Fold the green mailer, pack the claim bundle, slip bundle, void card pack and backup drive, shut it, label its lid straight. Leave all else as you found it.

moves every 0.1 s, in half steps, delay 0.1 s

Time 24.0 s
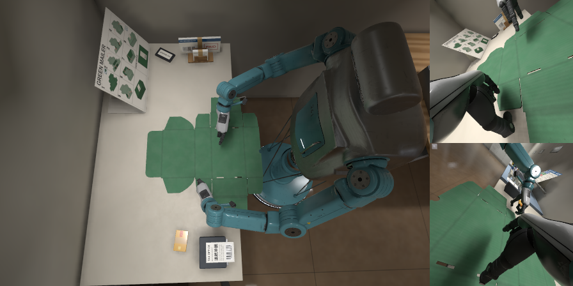C571 R514790359500600497490497401071t515488623i516604624m506544575e573744423 L496800292497600506550507414030t516485609i516423607m506456575e576741260

R496568490
R500560500500498500500
R500544502
R500526502
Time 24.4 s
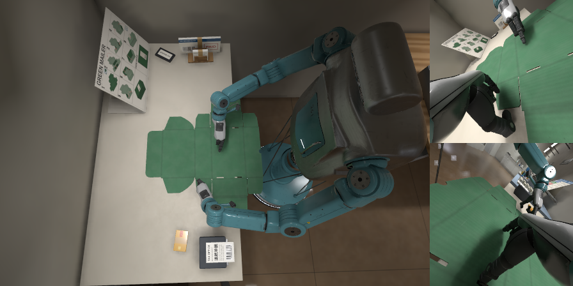C571 R513801357500600496494496400074t516485622i516604624m506544575e572745419 L496800292496600506550507414029t516484607i516423607m506456575e576741260

hold
Rt499505502
R504522508t498506502
Rt498507502i500502499 L498500500
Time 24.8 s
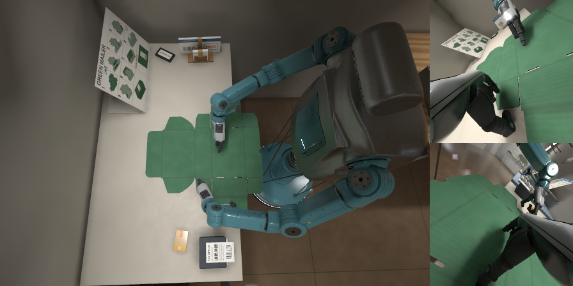C571 R513801356499600498494498400075t517484622i516604624m506544575e571745418 L496800292496600506550507414029t516484607i516423607m506456575e576741260

Rt497507502
Rt497508502i499503499 L496500500
Rt497509503 L494500500
hold
